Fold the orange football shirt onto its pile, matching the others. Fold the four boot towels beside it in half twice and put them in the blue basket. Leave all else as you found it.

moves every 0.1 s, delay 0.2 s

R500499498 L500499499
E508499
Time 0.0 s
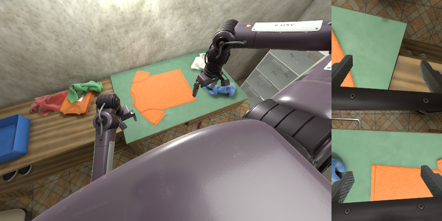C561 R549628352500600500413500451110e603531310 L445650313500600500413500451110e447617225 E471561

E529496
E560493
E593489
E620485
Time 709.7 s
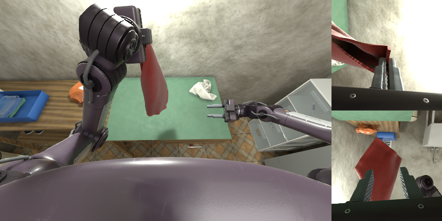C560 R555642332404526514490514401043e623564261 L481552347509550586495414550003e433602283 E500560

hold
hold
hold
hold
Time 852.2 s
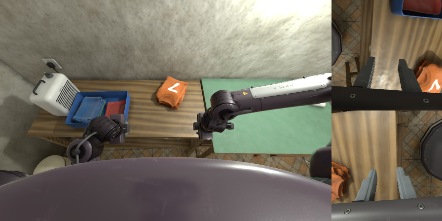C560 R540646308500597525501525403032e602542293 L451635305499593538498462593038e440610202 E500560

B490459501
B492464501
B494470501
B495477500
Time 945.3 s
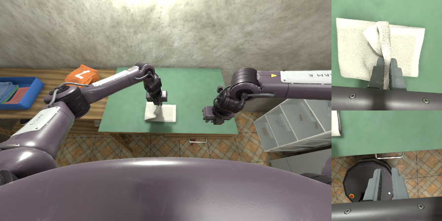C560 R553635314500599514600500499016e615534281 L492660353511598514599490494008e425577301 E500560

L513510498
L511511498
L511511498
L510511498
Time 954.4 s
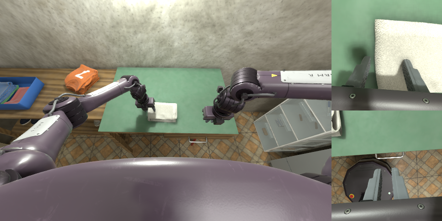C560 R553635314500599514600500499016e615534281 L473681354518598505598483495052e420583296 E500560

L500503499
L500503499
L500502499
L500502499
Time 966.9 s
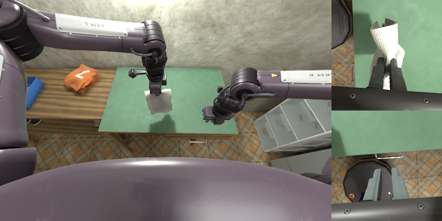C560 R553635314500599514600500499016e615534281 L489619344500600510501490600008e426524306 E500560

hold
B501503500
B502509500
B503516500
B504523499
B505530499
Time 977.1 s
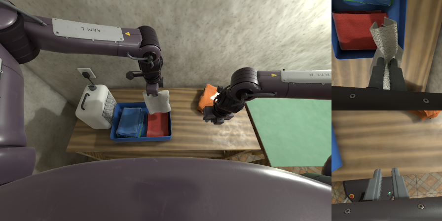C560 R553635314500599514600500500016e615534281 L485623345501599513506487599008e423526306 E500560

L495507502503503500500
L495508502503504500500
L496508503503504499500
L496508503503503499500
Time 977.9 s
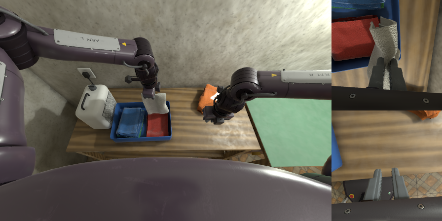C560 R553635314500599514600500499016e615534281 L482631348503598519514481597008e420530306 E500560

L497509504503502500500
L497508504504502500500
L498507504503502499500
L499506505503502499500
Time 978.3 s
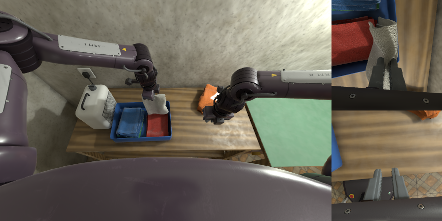C560 R553635314500599514600500499016e615534281 L481636350504597523517476596008e419532306 E500560

L499506506
L499506506503500500500
L499505507503500499500e505502502
L499504507
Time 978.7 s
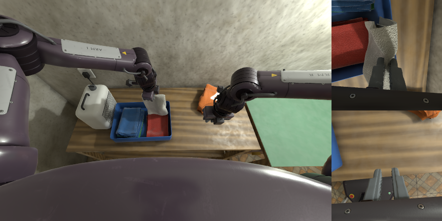C560 R553635314500599514600500499016e615534281 L481639354505596526518473595008e420534307 E500560

L499503508502501500500
L499503507503500500500
L499503507
L499502507502500499500
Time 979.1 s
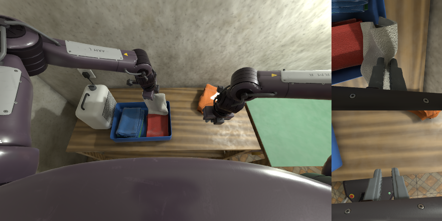C560 R553635314500599514600500499016e615534281 L481641357505596528518471594008e421535307 E500560

L500501506502501499500
L499501506
L499501505502500500500
hold
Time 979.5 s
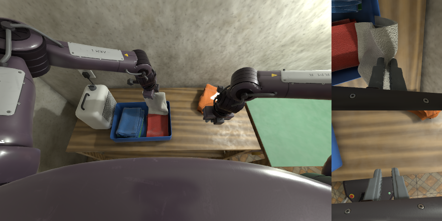C560 R553635314500599514600500499016e615534281 L481642360506595529518470594008e422536308 E500560

L500499500
hold
hold
hold
hold
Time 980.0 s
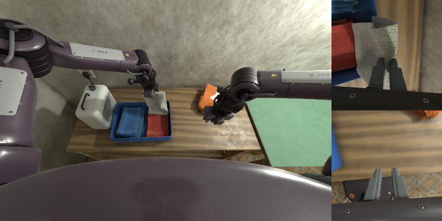C560 R553635314500599514600500499016e615534281 L481642361506595530518469594008e422536308 E500560

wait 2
L499497499501499500500
L498495500
L498493501501499500500
L498492501501498499500
L498492501501497499500
L499492501501497500500
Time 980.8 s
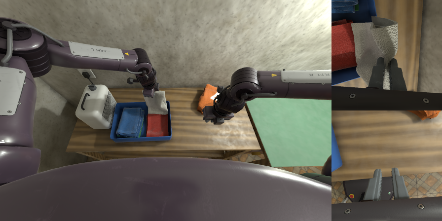C560 R553635314500599514600500499016e615534281 L481640361505595531516469594008e421535307 E500560

L499492502501497500500
L499492502501497500500
L499493502501497500500
L499494502501497500500
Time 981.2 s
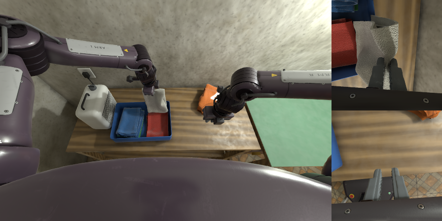C560 R553635314500599514600500499016e615534281 L480637363504595531512469594008e422534307 E500560

L498494501500497499500
L498495501
L499497501501498500500
L500499500501499500500
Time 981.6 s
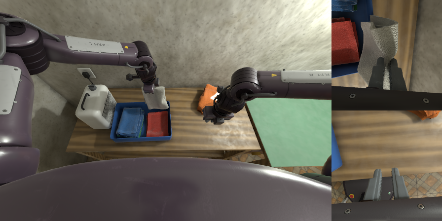C560 R553635314500599514600500499016e615534281 L480635364503595531508469595008e422534307 E500560

L500499499
hold
hold
hold
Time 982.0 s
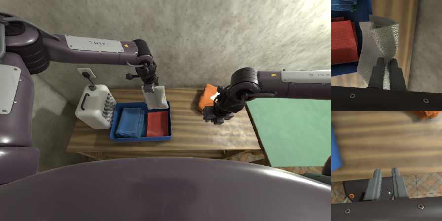C560 R553635314500599514600500499016e615534281 L480635364503595531508469595008e422534307 E500560

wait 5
L499501499501498500500
L499503500
L499504501501497500500
L499504501501497499500
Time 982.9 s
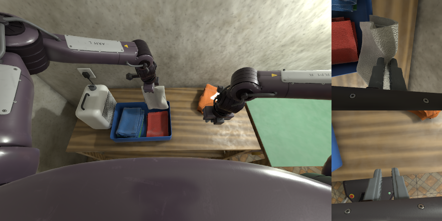C560 R553635314500599514600500499016e615534281 L480635364502595531506469595008e423534308 E500560

L499505500501497499500
L499506500501496500500
L499507499502496500500
L500507498
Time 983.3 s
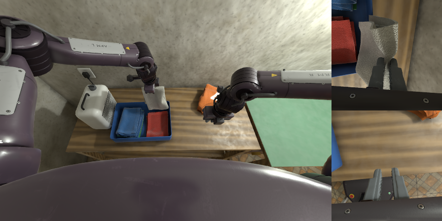C560 R553635314500599514600500499016e615534281 L480638365501595532502468595008e424536308 E500560

L499508496502498500500e503504501
L499508495e504502501
L499507494501498499500e502504501
L500505494501499499500e501505501
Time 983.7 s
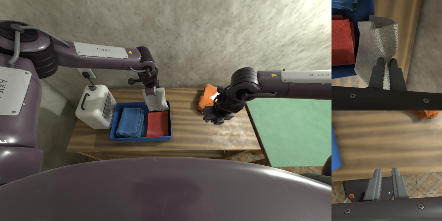C560 R553635314500599514600500499016e615534281 L480641364500594534500466594008e425538308 E500560

L499503492
L499502489501500500500
L499502488502500500500
L500502488
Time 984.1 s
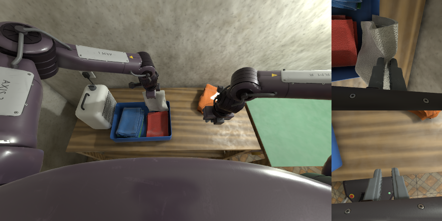C560 R553635314500599514600500500016e615534281 L480644361500594534499466594008e423538308 E500560

L500502488
L500502488501500500500
L500503489
L499503489501501499500
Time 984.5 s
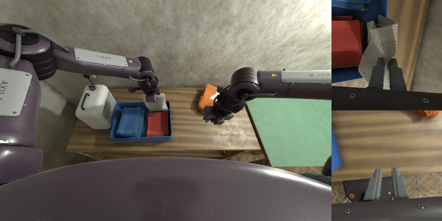C560 R553635314500599514600500499016e615534281 L481645356500593536500464593008e422539308 E500560

L499503490
L500502491501500500500
L500502491
L500502491501500500500
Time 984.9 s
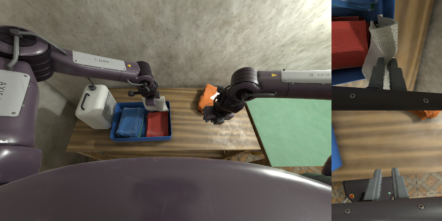C560 R553635314500599514600500499016e615534281 L481647352501593536501464593008e421540308 E500560

L500502492
L500502493501500500500
L500502494
L500501495502500500500
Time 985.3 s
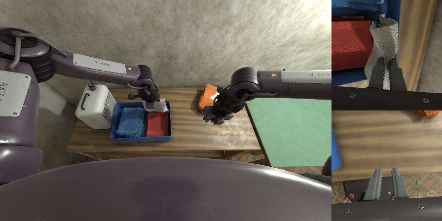C560 R553635314500599514600500499016e615534281 L481648349501593537502463593008e421541308 E500560

hold
L499499498
hold
hold
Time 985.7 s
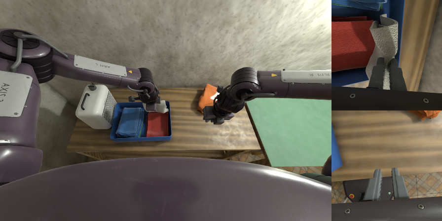C560 R553635314500599514600500499016e615534281 L481648347501593538502462593008e421541308 E500560

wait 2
L500501497
L500502495
L500503493
L500504492500500499500
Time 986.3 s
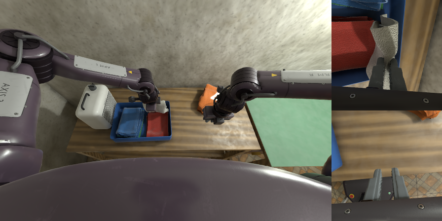C560 R553635314500599514600500499016e615534281 L481649346501593538502462593008e421541308 E500560

L500505491e502501501
L500505491
L500505491
L500506490501500500500
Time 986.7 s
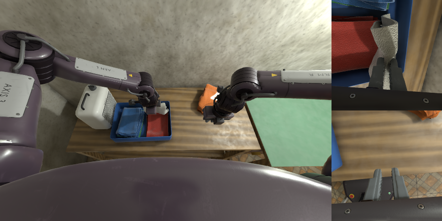C560 R553635314500599514600500499016e615534281 L482652343501593537502463593008e421542308 E500560

L500506490
L500506490
L500507491500500500500
L500508490499500500500
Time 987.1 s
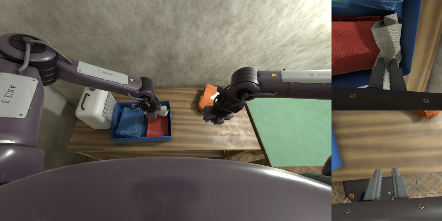C560 R553635314500599514600500499016e615534281 L482655339501593537502463593008e422544308 E500560

L500509489498499499500
L500509489
L499509490499499500500
L500509489498499500500
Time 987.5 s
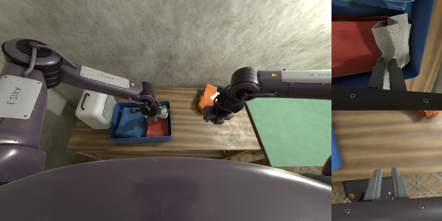C560 R553635314500599514600500499016e615534281 L482658335501594535502465594008e422547308 E500560

L500509490498499500500
L500509490498499500500
L500509489498499500500
L500509489497500500500
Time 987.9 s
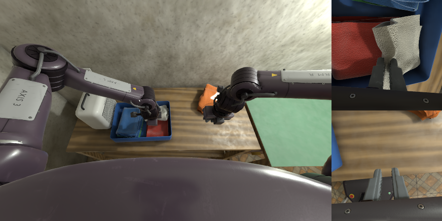C560 R553635314500599514600500499016e615534281 L483663331501595532501468595008e423550308 E500560

L500510490497500500500e505504501
L500510490497499499500
L500509490496499499500
L499508490496499500500
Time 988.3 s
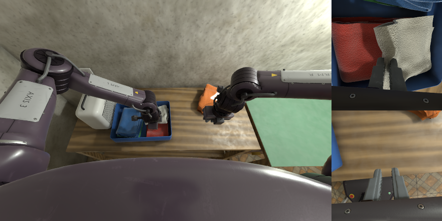C560 R553635315500599514600500499016e615534281 L483668327501596528501472596008e424553308 E500560

L500508491496499500500
L500508491496499500500
L500507491497499500500
L500507492497499500500
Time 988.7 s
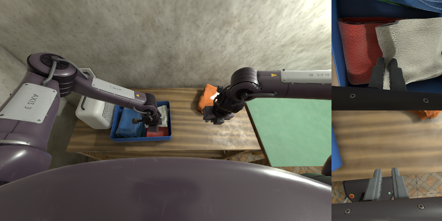C560 R553635314500599514600500499016e615534281 L483672323501597522500478597008e425555308 E500560

L500507493497499500500
L500506493497500500500
L499505493497500500500
L499504494
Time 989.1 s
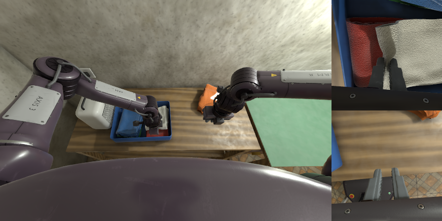C560 R553635315500599514600500499016e615534281 L484675320500598519500481598008e426558308 E500560

L499502496498499499500
hold
L499500499499500500500
hold
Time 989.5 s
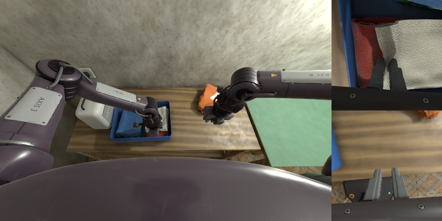C560 R553635315500599514600500499016e615534281 L484676319501599517499483599008e426559308 E500560

hold
hold
L499499498500500500510
L499499496500500500512
L499499495
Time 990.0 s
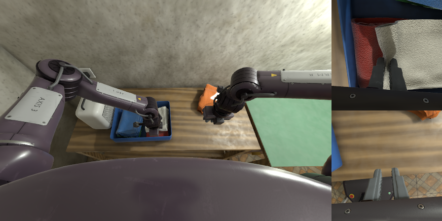C560 R553635315500599514600500499016e615534281 L484676319500598517499483598008e426559308 E500560

L499500495500500500518
L499500496
L500499496499500500509
L500499496
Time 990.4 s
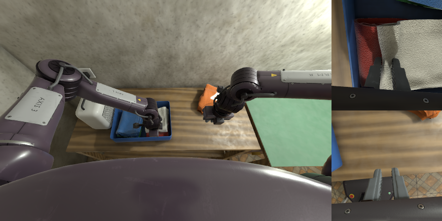C560 R553635315500599514600500499016e615534281 L484676317500598518500482598026e426559308 E500560

L499498496
L499494496
L499488498
L500486498e498489502
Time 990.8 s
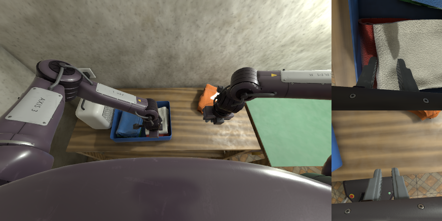C560 R553635315500599514600500499016e615534281 L484675316500599517500483599032e425559308 E500560

L499486497
L499486497
L500486498
L499486498
